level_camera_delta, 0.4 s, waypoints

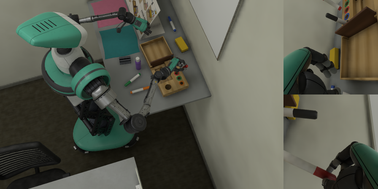R 202 1578 877, 87 49 4, 10 -26 96, 3, tips 15 34 124, 16 60 125, 6 44 65, -10 41 57, -21 38 54. L -37 1610 1166, 35 89 28, -80 12 59, 27, tips 15 -26 124, 24 -68 126, 6 -67 125, -10 -40 66, -21 -39 60. Base. Camera 1761, -4 92 40, 100 4 0

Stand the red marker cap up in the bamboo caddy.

R464483517477472468497t502524491i504479491m500500500r500500499l501500500 L499500500501500500499t500500500i500500500m500500500r500500500l500501499 B500500500
